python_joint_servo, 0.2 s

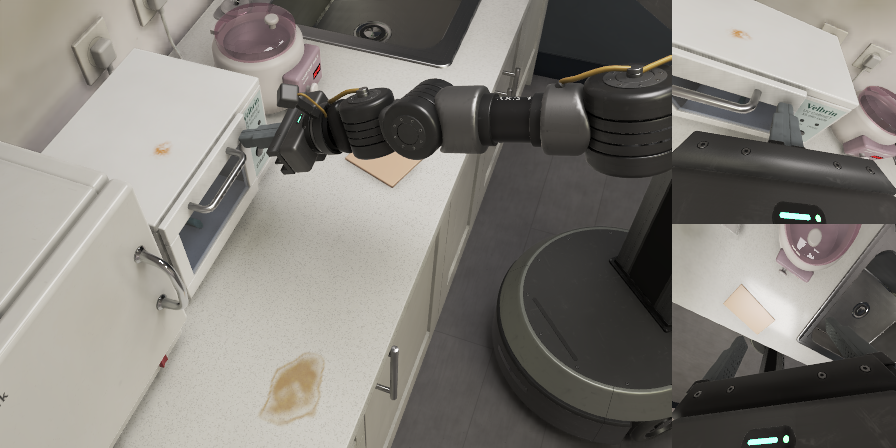R joints 133 23 -130 84 -74 41 143, 571 -272 1200, 0 0 -100, 0 -100 0, 110. L joints 91 1 -113 54 -8 -4 113, 796 -97 1070, 65 -63 -42, -66 -75 8, 0. Torso joints 779. Camera 919 646 1800, -19 -59 -79, -93 37 -5
right.servo_j([2.319, 0.395, -2.263, 1.472, -1.300, 0.710, 2.502])
right.gripper.move(0.110)
left.servo_j([1.584, 0.014, -1.978, 0.939, -0.147, -0.071, 1.970])
left.gripper.move(0.000)
torso.move(0.779)

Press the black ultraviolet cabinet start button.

right.servo_j([2.316, 0.397, -2.262, 1.476, -1.297, 0.705, 2.506])
left.servo_j([1.585, 0.037, -1.990, 0.998, -0.132, -0.108, 1.976])
torso.move(0.781)
